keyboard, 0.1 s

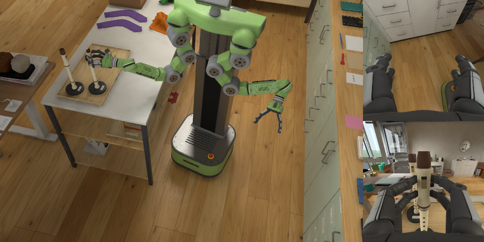R -543 1330 1575, -97 -3 24, 24 -2 97, 19, tips 19 -16 144, 18 19 145, -18 19 145, -18 -18 144. L 518 1527 1208, -37 64 -67, -86 3 50, 126, tips 18 74 147, 18 -74 147, -18 -74 147, -18 74 147. Base. Camera 1607, 1 78 63, 100 -1 0

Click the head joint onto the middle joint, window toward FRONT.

R> f5 w1 q1 x15
